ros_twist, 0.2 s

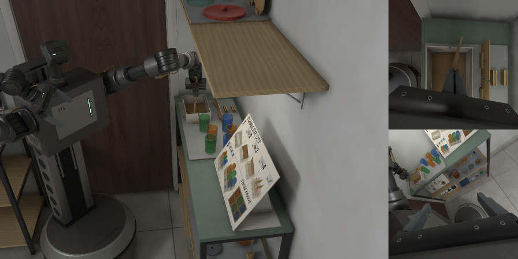R 290 -134 1203, 36 58 -73, 55 -77 -34, 110. L 297 660 934, -23 33 -92, 82 58 0, 2. Base. Camera 1446 -754 1964, -52 63 -57, 77 64 0

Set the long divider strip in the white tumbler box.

right_twist: {linear: {x: 0.000, y: 0.000, z: 0.000}, angular: {x: 0.00, y: 0.00, z: 0.00}}
right_gripper: {position: 0.110}
left_twist: {linear: {x: 0.004, y: 0.003, z: -0.011}, angular: {x: 0.00, y: 0.00, z: 0.00}}
left_gripper: {position: 0.000}
cmd_vel: {linear: {x: 0.000, y: 0.000}, angular: {z: 0.00}}
